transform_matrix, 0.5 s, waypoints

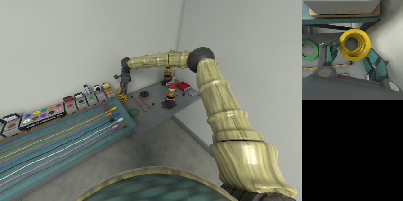R 866 87 833, -1 30 -95, 100 8 1, 78. Base. Camera 132 -16 1342, 73 -14 -67, -19 -98 0
matrix: -0.078 0.997 -0.014 0.866 0.950 0.078 0.303 0.087 0.303 0.010 -0.953 0.833; gripper: 0.078
base: 0.000 0.000 0.000

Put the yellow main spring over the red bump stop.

matrix: -0.085 0.996 -0.017 0.863 0.951 0.087 0.298 0.082 0.299 0.009 -0.954 0.870; gripper: 0.065
